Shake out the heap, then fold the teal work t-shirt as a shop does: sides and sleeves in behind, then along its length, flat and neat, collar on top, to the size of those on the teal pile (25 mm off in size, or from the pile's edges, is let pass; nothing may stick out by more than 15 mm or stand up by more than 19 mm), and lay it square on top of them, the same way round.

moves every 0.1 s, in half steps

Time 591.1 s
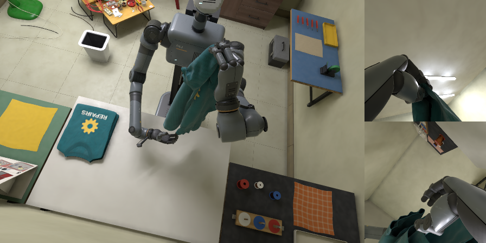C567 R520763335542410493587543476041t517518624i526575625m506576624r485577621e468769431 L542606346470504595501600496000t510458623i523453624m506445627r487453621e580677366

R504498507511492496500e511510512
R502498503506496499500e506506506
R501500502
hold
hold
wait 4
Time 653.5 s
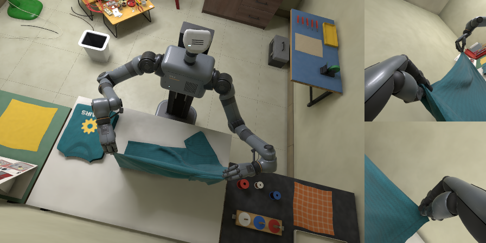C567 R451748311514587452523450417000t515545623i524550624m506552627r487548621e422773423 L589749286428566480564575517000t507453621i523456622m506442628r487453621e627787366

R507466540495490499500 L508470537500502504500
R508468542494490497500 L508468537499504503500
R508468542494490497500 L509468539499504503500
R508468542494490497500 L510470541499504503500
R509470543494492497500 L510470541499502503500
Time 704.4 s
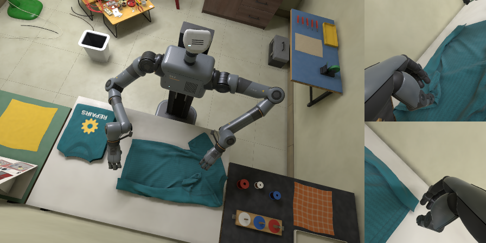C567 R450799304500598481503481402023t516527624i525567625m506567625r486567621e431786420 L574799308486598483561522576023t517473623i525434624m506434624r486434621e662730388

R501482555503488501500 L499482538502490496500
R502486556502484499500 L496488537503492498500e458380494
R503490558502482499500 L493492541506492499500e453390495
R502494559502484499500 L501492534506490499500e468430509
R504496551500486500500 L502496527503492498500e480456509
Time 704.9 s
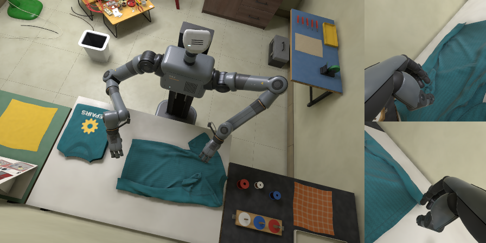C567 R450795321503598482518482403023t516527624i525567625m506567625r486567621e427783434 L573795319490598485554518582023t517473623i525434624m506434624r486434621e653705389

R506496538500490500500 L502496520502494499500e480464505
R504498519 L502500511e485476502
R500502504502498499500
hold
hold
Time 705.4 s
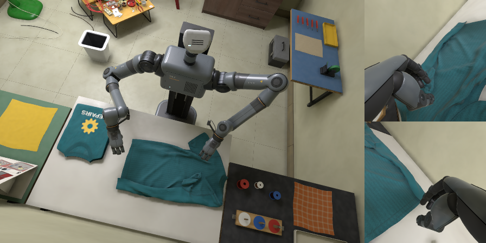C567 R451795325504598483521482404023t516527624i525567625m506567625r486567621e426783439 L573795321491599485553517583023t517473623i525434624m506434624r486434621e650700390

hold
B494500500
B480500500
B465500500
B453500499
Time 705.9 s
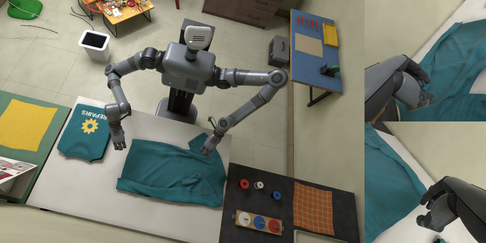C567 R453796334504599484521483404023t516527624i525567625m506567625r486567621e428782446 L575796330491599486553517583023t517473623i525434624m506434624r486434621e652700398

B447500499
R500496504498500501500 B446500499
B452500499
B462500500
B475500500
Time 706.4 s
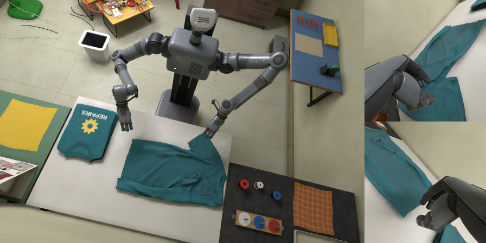C567 R460794361504598482521482404023t516527624i525567625m506567625r486567621e435782473 L582795357491598485553518583023t517473623i525434624m506434624r486434621e659700423

hold
hold
hold
hold
hold
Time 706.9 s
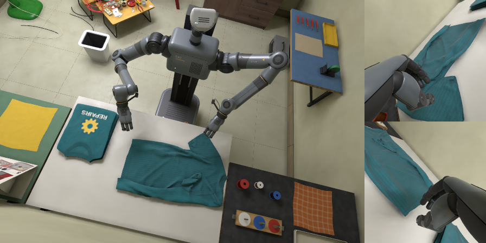C567 R459795361504598483521482404023t516527624i525567625m506567625r486567621e435783475 L582795356491599486553517583023t517473623i525434624m506434624r486434621e659700426

hold
hold
hold
hold
L503496494498498501500
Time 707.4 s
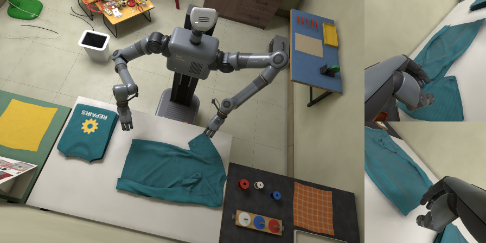C567 R460795361504598483521482404023t516527624i525567625m506567625r486567621e435782475 L582795357491599485553517583023t517473623i525434624m506434624r486434621e659700426

L510488478496494500500
L520480454491490501500e512516500
L531472429487484501500e522532501
L544464412483480503500e522536501
L558458400483474503500e522542499
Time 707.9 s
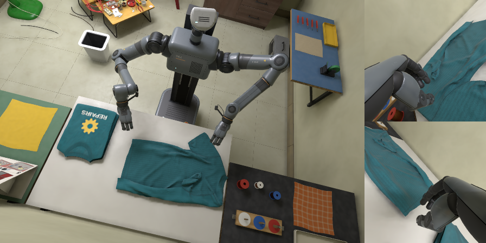C567 R460795361504598483521482404023t516527624i525567625m506567625r486567621e435783475 L590788339492596473540527587023t517473623i525434624m506434624r486434621e663706426

L572454392483468503500e525552495
L582454390486466504500e525562491
L591462393493464504500e522570483
L592476399501462506500e516578472
L592498411510464510500e508584466
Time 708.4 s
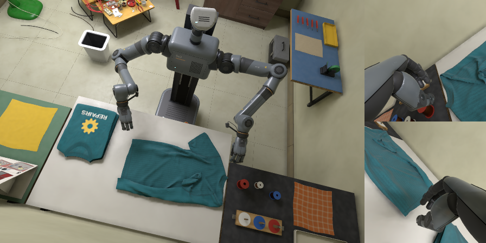C567 R460795361504598483521482404023t516527624i525567625m506567625r486567621e435782475 L614779310498595468508532594023t517473623i525434624m506434624r486434621e669722422

L572514424519472512500e498586457
L545528437528482512500e488586447
L516528447529498506500e474584439
L494520453522516499500e465578439
L485510458513528490500e459572445
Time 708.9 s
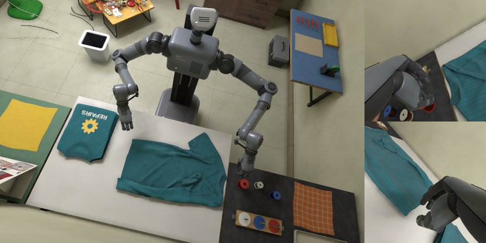C567 R460795361504598483521482404023t516527624i525567625m506567625r486567621e435783475 L621785296494599489503512599023t517473623i525434624m506434624r486434621e664745408

L484504463510536485500e454562448
L479506468507540484500e450552448
L472514475505544485500e444552451
L463520480507548489500e437548455
L454526487507550492500e436540456
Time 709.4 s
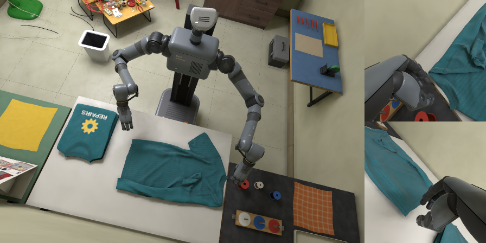C567 R460795361504598483521482404023t516527624i525567625m506567625r486567621e435782475 L613789288503600498546500589023t517473623i525434624m506434624r486434621e649760394

L445530492504552495500e436534461
L439532498503554498500e435528463
L433532504503554501500e434524466
L429530509502554503500e436518472
L428528511500550504500e438516476
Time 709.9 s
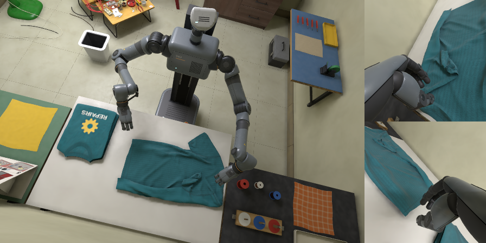C567 R460795361504598483521482404023t516527624i525567625m506567625r486567621e435782475 L594797288502600500584498555023t517473623i525434624m506434624r486434621e631768385

L431526512500546507500e442510480
L436524514500542507500e449506483
L443518514497536506500e458506487
L451516514497530506500e465506490
L460510511499524505500e471500494
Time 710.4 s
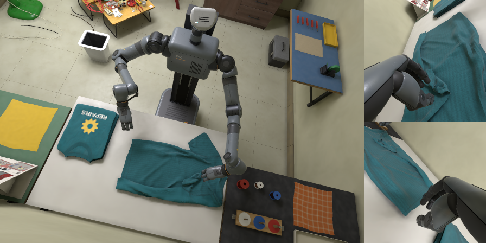C567 R460795361504598483521482404023t516527624i525567625m506567625r486567621e435782475 L578803292495600499597505522023t517473623i525434624m506434624r486434621e618770381

L473506509499516505500e481500495
L485504506499508503500
L495502503501504502500
hold
hold
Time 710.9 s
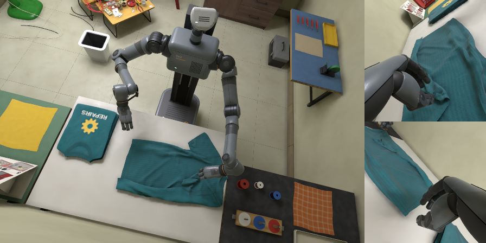C567 R460795361504598483521482404023t516527624i525567625m506567625r486567621e435782475 L575804293493600499598507516023t517473623i525434624m506434624r486434621e615770380

hold
Lt499501501i500498501
Lt499509502i501488503m500507496r500504498
Lt499523501i502475502m500521477r501518485
Lt500533499i503468499m500522461r502527464
Lt501530496i503475496m500512461r501519456
Lm500502476r500507468
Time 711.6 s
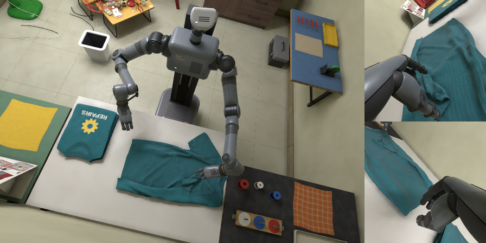C567 R460795361504598483521482404023t516527624i525567625m506567625r486567621e435782475 L575804293493600499598507516055t516502625i528403626m506457592r487458593e615770380

Lr500500485
Lm500500496r500500494
Lt500501500r500499496
hold
L500500500t500490502i499508502
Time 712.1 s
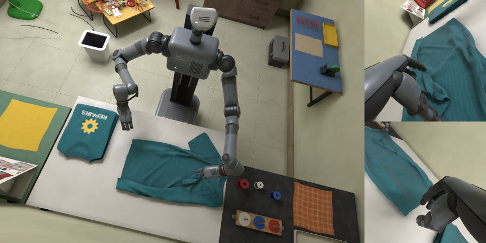C567 R460795361504598483521482404023t516527624i525567625m506567625r486567621e435782475 L575804293493600499598507516071t517513622i529395623m506457575r487460567e615770380

L499504498t500488502i499513502
L498508497t500489501i499515501
L498512497t500489500i499511500
L500514496t500489500i499510500
L499516494t500488500i499511500
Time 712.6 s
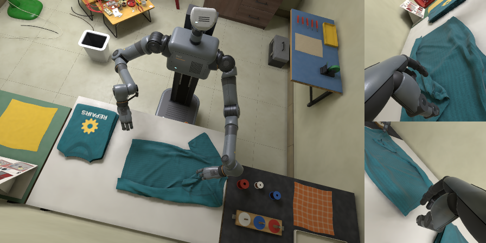C567 R460795361504598483521482404023t516527624i525567625m506567625r486567621e435782475 L575806292493600499598507516043t517495624i527414625m506457575r487460567e614769380

L499514494t500487500i499511500
L499514494t500489500i499511500
L499516494t500492500i500506500
L497516495t500498500
L497516495t500494499i499512498m500500499r500500498
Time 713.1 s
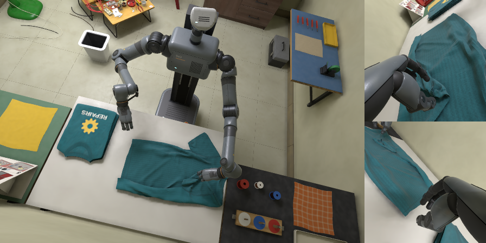C567 R460795361504598483521482404023t516527624i525567625m506567625r486567621e435782475 L574811291493600499598507516022t517481624i526428625m506457575r487460567e612768379

L499516494t499500500i500503500m500499500r500500499
L499514494t500498500i500503500
L497512495t500499500i500496500m500500501r500500501
L498508497
Li500498500
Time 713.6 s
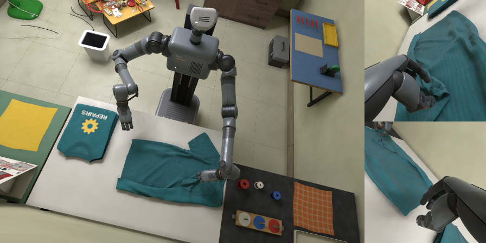C567 R460795361504598483521482404023t516527624i525567625m506567625r486567621e435782475 L574814289493600499598507516017t517478623i525432625m506456575r487460567e609766377

hold
hold
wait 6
L500504500
L500508500
L498510501
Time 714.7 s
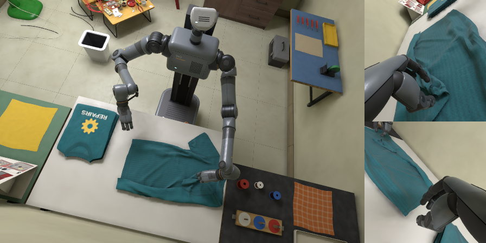C567 R460795361504598483521482404023t516527624i525567625m506567625r486567621e435782475 L574815289493600499598507516018t517478623i526431625m506456575r487460567e609766377

L498510501
L499512503
L498510501
L498510501
L498510501
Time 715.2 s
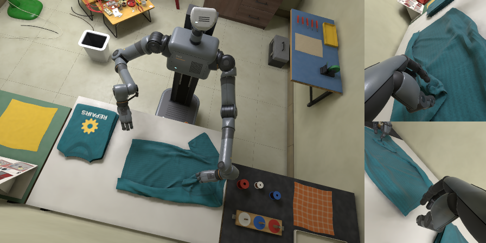C567 R460795361504598483521482404023t516527624i525567625m506567625r486567621e435782475 L573818289493600499598507516018t517478623i526431625m506456575r487460567e608767377

L498512501
L498512501
L498510501
L499512503
L499512503
